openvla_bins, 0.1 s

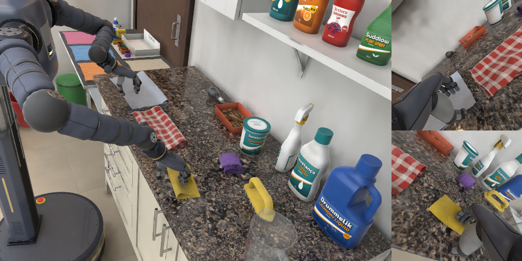R -88 166 1104, -15 82 55, 93 -7 35, 58, tips 15 10 124, 21 83 125, 4 83 125, -12 83 121, -28 85 109. L -297 -174 1440, 1 79 61, -92 24 -31, 44, tips 16 -17 124, 21 -76 126, 4 -76 125, -12 -77 121, -27 -79 109. Base. Camera 1509, 12 -82 -56

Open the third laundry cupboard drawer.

128 128 128 128 128 128 153 128 128 128 128 128 128 128 128 128 128 128 128 128 128 128 128 128 128 128 128 128 117 128 128 128 128 128 128 128 128 128 128 128 128 128 128 128 128 128 128
